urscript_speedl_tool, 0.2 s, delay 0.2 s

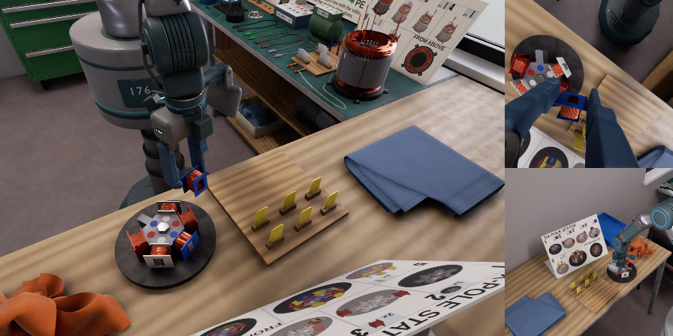R -99 432 429, 1 100 0, 65 -1 76, 47. Camera 1358, 2 71 70, 100 -3 0

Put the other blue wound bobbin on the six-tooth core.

speedl(in_tool([0.168, -0.168, 0.030, 0.00, -0.02, -0.27]), a=5)
rq_move(144)
